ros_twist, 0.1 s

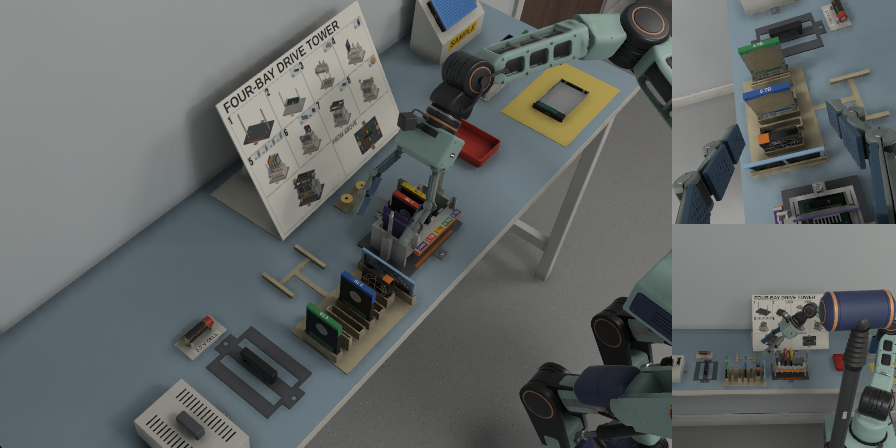R 452 439 173, -9 70 -71, 99 13 0, 86. Base. Camera -116 1136 1212, 45 -46 -76, -68 -73 4

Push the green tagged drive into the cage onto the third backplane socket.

twist: {linear: {x: -0.059, y: 0.231, z: 0.001}, angular: {x: 0.00, y: 0.00, z: 0.00}}
gripper: {position: 0.086}
cmd_vel: {linear: {x: 0.000, y: 0.000}, angular: {z: 0.00}}
